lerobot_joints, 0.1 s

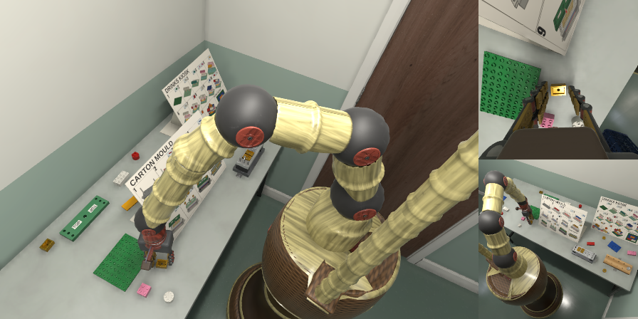R joints -40 24 45 87 0 24 98, 436 338 38, 0 0 -100, -85 -52 0, 47. Torso joints 299. Base. Camera 99 542 993, 31 -58 -75, -81 -58 11
{"j1.pos": -39.7, "j2.pos": 23.8, "j3.pos": 44.9, "j4.pos": 86.8, "j5.pos": 0.4, "j6.pos": 24.2, "j7.pos": 98.1, "grip.pos": 35, "t1.pos": 299.1, "forward.pos": 0.0, "left.pos": 0.0, "turn_left.pos": 0.0}

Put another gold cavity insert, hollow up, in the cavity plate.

{"j1.pos": -39.7, "j2.pos": 24.3, "j3.pos": 45.2, "j4.pos": 86.6, "j5.pos": 0.4, "j6.pos": 23.5, "j7.pos": 98.0, "grip.pos": 35, "t1.pos": 299.1, "forward.pos": 0.2, "left.pos": -0.1, "turn_left.pos": 0.0}
